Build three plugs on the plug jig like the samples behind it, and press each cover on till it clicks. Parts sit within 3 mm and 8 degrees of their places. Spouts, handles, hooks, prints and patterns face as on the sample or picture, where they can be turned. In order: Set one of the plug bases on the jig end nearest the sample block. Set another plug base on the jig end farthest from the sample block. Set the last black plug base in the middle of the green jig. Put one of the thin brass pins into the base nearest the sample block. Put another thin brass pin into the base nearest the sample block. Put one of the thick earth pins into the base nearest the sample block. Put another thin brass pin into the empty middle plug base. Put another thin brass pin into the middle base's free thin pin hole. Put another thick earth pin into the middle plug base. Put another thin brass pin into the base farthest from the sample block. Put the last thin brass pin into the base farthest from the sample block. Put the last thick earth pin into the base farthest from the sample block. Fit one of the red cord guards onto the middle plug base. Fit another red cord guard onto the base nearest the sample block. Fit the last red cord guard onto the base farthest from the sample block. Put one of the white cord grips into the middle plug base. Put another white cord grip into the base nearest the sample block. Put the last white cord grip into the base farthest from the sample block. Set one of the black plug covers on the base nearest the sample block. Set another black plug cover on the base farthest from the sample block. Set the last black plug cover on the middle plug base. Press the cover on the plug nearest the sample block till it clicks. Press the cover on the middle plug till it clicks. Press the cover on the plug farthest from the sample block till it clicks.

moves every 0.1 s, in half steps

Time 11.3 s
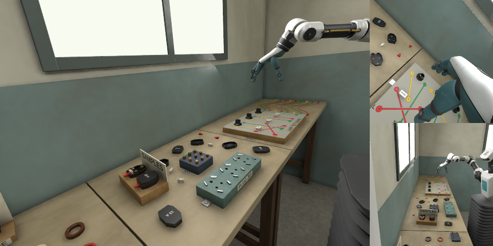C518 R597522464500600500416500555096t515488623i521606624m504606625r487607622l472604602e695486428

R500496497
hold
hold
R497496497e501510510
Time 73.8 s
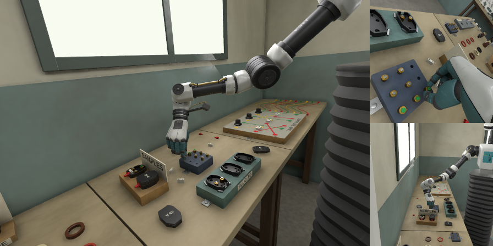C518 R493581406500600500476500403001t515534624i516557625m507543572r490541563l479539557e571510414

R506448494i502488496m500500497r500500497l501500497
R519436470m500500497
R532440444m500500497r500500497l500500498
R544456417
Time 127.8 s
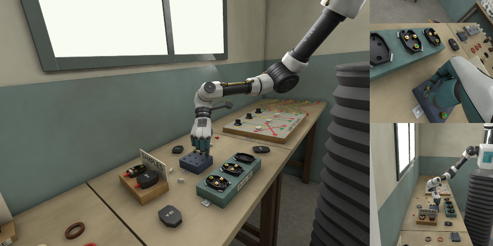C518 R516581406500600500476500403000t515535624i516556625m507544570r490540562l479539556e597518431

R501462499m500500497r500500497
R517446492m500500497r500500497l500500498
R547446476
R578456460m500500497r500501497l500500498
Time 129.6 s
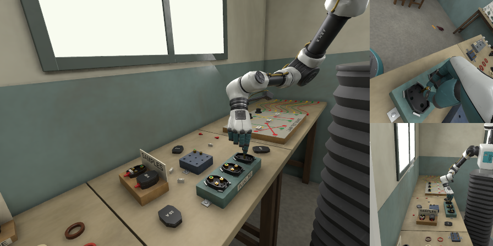C518 R547573391500600500476500403000t515535624i516556625m507545563r490543556l478542551e624515443

hold
R499498499
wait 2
R500500497
R501504499
R501508499
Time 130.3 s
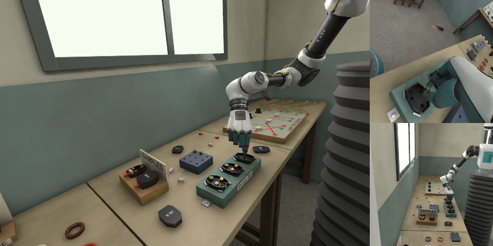C518 R547573391500600500476500403000t515535624i516556625m507545563r490543556l478542551e624515443

R501510499
R500512497
R500512497
R499512499
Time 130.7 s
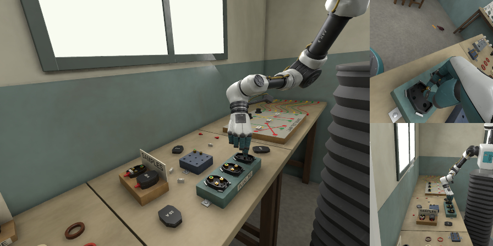C518 R547576391500600500476500403000t515535624i516556625m507545563r490543556l478542551e625517441

R499508499
hold
hold
hold
R500500497t501506498i501494498
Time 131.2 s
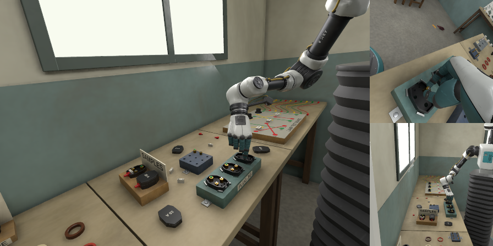C518 R547577391500600500476500403000t515535624i516556625m507545563r490543556l478542551e625518440

Rt499500500i500499500
Rt500498500i500502500
R497494500t500496500i499504500
R491482503t500494500i499507500m500500502r500499502l500499501
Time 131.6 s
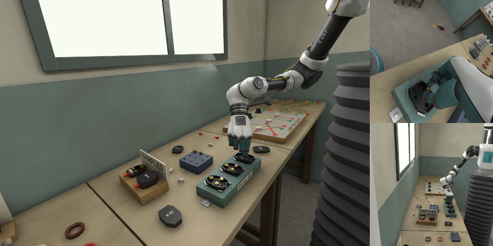C518 R547577391500600500476500403004t515533624i516558625m507545563r490543556l478542551e625518440

R480470508t500496500i499506500m500500504r500497503l501498505
R456472521m500499504r500498506l500499503
R432480536m499499507r500499504l501498503
R415492547m499500504l501498503
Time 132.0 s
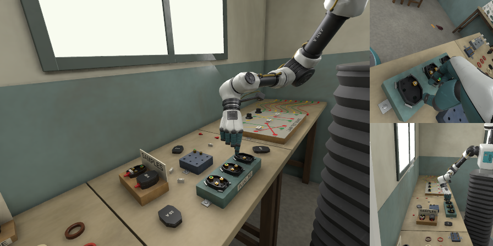C518 R539573396500600500476500403010t515529624i515564626m507544568r490540561l478540555e617514443

R411498549m499501504r500500502
R409502547t500501500m500500502r500500502
R412506547m500500502r500500502l500500502
R418514545m500500502r500500502
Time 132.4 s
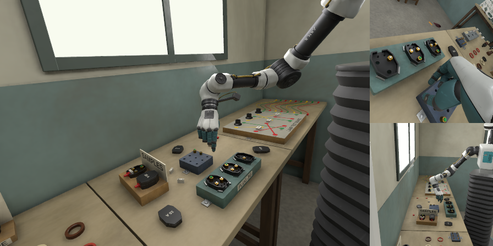C518 R521574406500600499476499403010t515529624i515565626m506544572r490540564l479538558e602515438

R428522540501502501500m500500502r500500502
R452530525r500500502l500501501
R480534511
R499524501
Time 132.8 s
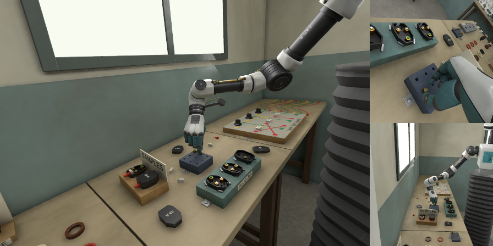C518 R510580412500600499475500403010t515530624i515565626m506544574r490540566l478539559e590516430

hold
hold
hold
hold
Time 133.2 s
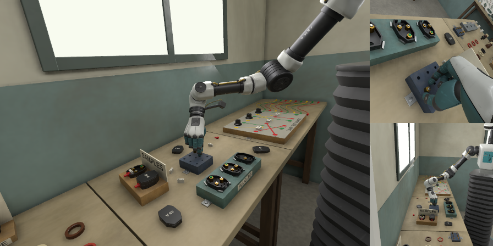C518 R510581412500600500475500403010t515530624i515565626m506544574r490540566l478539560e590516429

hold
hold
R503496500
hold
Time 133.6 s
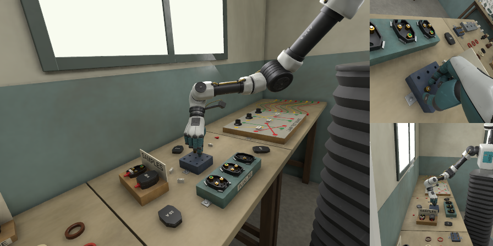C518 R510581412500600500475500403010t515530624i515565626m506544574r490540566l478539560e591516430

hold
hold
Rt500505500i501494500
hold
Rt500505500i501494500
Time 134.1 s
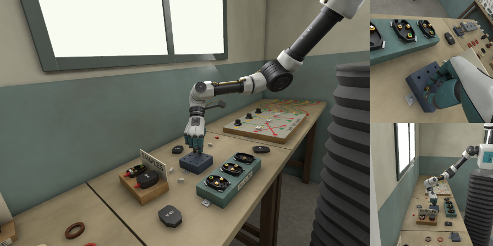C518 R510581412500600500475500403003t515534624i516559626m506544574r490540566l478539560e591516430

Rt500505500i500494500
Rt500505500i500494500
R501496499t500503499i500496499
Rt501508497i502492496m500500498r500500498l501500498
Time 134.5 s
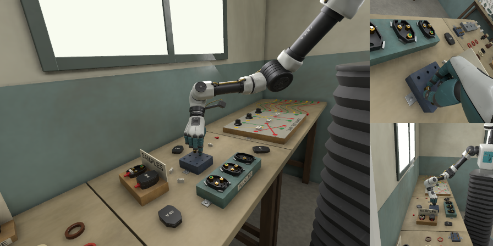C518 R510581412500600500475500403001t515535625i516557626m506544574r490540566l478539560e591516430

Rt501513495i502488494m500500497r500500497
R501484499i502488495m500500497r500500497l501500497
R503462497t501513496i502487496m500500497r500500497
R518446493m500500497r500500497l501500497
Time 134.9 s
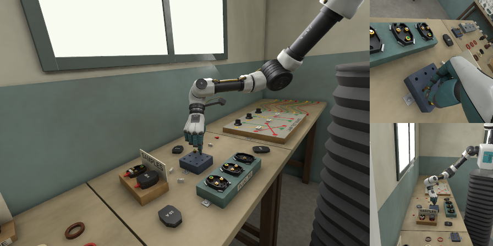C518 R510577412500600500475500403000t515536624i516557626m506544570r490540562l479539556e591515431

R548444481m500500497r500500497
R578452468m500500497r500500497l500500498
R596466458m500500497r500500497l500500498
R605476456
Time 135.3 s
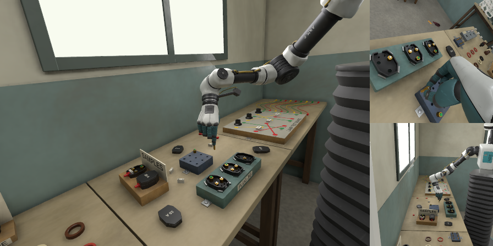C518 R526569406500600500475500403000t515536624i516556626m506544566r490540559l479539553e605511444

R605484456m500500497r500501498l500501498
R602492456
R598504457
R579514464m500501498r499501499l500501499
